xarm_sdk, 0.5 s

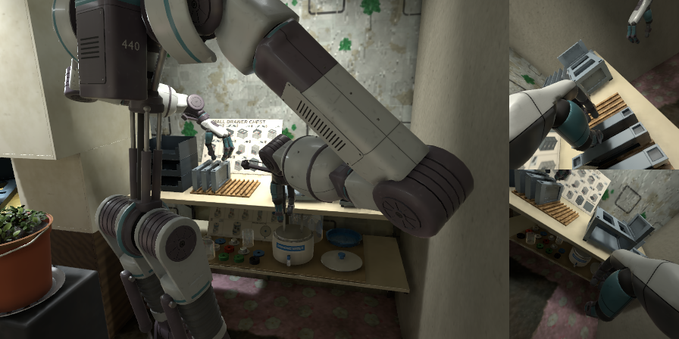R 359 -102 819, 1 0 -100, 94 33 0, 38, tips 21 29 153, 30 87 154, 6 88 155. L 568 384 899, 0 -1 -100, -41 91 -1, 27, tips 21 -34 153, 30 -81 154, 6 -81 154. Base. Camera -501 -692 1253, 75 61 -27, 63 -78 -3
right.set_servo_cartesian([359.3, -101.6, 819.2, 179.7, 0.4, 109.4])
right.set_gripper_position(269)
right.move_thumb(21.3, 29.2, 153.4)
right.move_index(30.0, 87.1, 154.4)
right.move_middle(5.7, 87.5, 154.6)
left.set_servo_cartesian([568.5, 384.0, 898.8, -179.6, -0.4, -155.6])
left.set_gripper_position(193)
left.move_thumb(21.2, -34.0, 152.8)
left.move_index(30.1, -81.4, 154.3)
left.move_middle(5.7, -81.3, 154.1)
base.move(0.0, 0.0, 0.0)

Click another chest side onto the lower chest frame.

right.set_servo_cartesian([359.2, -101.9, 819.0, 179.7, 0.4, 109.4])
right.set_gripper_position(266)
right.move_thumb(21.4, 29.2, 153.5)
right.move_index(30.0, 87.9, 154.4)
right.move_middle(5.8, 88.3, 154.6)
left.set_servo_cartesian([569.0, 381.5, 891.8, -179.6, -0.4, -156.1])
left.set_gripper_position(190)
left.move_thumb(21.0, -33.8, 152.9)
left.move_index(30.1, -81.5, 154.2)
left.move_middle(5.6, -80.6, 154.0)
base.move(0.2, 0.0, 0.0)
